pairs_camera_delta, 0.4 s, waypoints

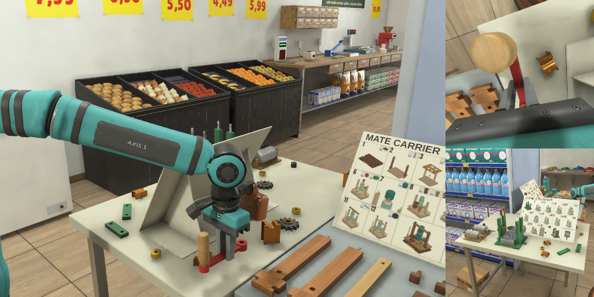R 8 249 922, 0 95 32, -69 -23 68, 18. Base. Camera 1401, 0 -95 -31

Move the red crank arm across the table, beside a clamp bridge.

position x=-103 y=-98 z=-76 rotation rx=-0.3 ry=-0.5 rz=+0.1 grip=-18 | base forward=+0 left=+0 turn_left=+0.0
